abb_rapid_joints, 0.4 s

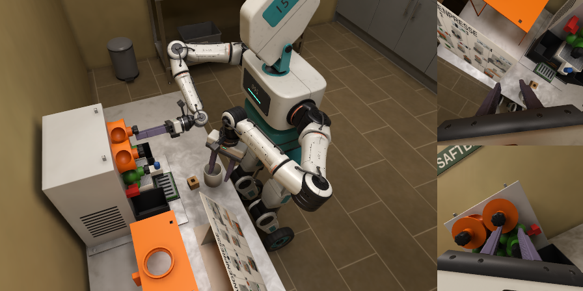R joints 98 21 -127 115 -4 -95 -19, 604 -98 319, 100 -5 -1, -4 -80 -60, 44. L joints 104 54 -82 127 98 -97 -67, 386 201 320, 19 0 -98, 62 -77 12, 52. Torso joints 359. Base. Camera 642 778 1190, -27 -60 -75, -92 40 0
T_ROB_R: MoveAbsJ [97.9,20.6,-126.5,115.0,-3.6,-95.5,-19.1], vmax, fine, tool0;
T_ROB_R: g_MoveTo 43.7;
T_ROB_L: MoveAbsJ [104.0,53.9,-81.8,126.8,97.6,-97.4,-67.1], vmax, fine, tool0;
T_ROB_L: g_MoveTo 52.3;
Set_torso [358.9];
Set_base [0.0,0.0,0.0];

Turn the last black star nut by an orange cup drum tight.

T_ROB_R: MoveAbsJ [104.4,19.3,-127.4,116.8,1.6,-95.1,-31.0], vmax, fine, tool0;
T_ROB_R: g_MoveTo 44.4;
T_ROB_L: MoveAbsJ [103.9,53.9,-81.8,126.9,97.6,-97.4,-67.1], vmax, fine, tool0;
